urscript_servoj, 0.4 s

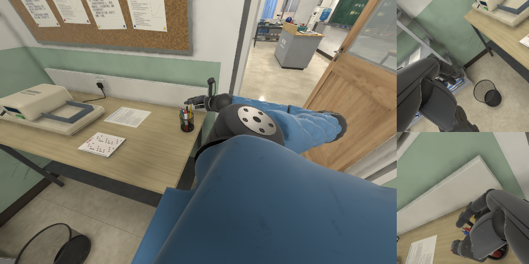R joints 112 146 -113 134 27 -38 148, 295 -631 197, 95 1 -30, -10 -93 -35, 12, tips 17 27 124, 25 66 126, 6 44 75, -13 40 66. L joints 119 8 -87 97 -104 92 -92, 496 -47 328, 0 0 -100, -100 0 0, 96, tips 17 13 122, 29 -106 123, 6 -107 125, -18 -107 121. Torso joints 327. Camera 90 -82 535, 20 -71 -68, -96 -28 0
servoj([1.9591, 2.5413, -1.9661, 2.3412, 0.4654, -0.6706, 2.5905]) # right
rq_move(224) # right
set_thumb([0.017, 0.027, 0.124]) # right
set_index([0.025, 0.066, 0.126]) # right
set_middle([0.006, 0.044, 0.075]) # right
set_ring([-0.013, 0.040, 0.066]) # right
servoj([2.0803, 0.1449, -1.5254, 1.6908, -1.8147, 1.6090, -1.6070]) # left
rq_move(0) # left
set_thumb([0.017, 0.013, 0.122]) # left
set_index([0.029, -0.106, 0.123]) # left
set_middle([0.006, -0.107, 0.125]) # left
set_ring([-0.018, -0.107, 0.121]) # left
set_torso([0.327])

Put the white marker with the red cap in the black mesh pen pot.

servoj([1.7368, 2.5628, -1.8262, 2.3753, 0.4885, -0.5783, 2.7212]) # right
set_thumb([0.017, 0.026, 0.124]) # right
set_index([0.026, 0.066, 0.126]) # right
servoj([2.0807, 0.1440, -1.5251, 1.6887, -1.8143, 1.6090, -1.6082]) # left
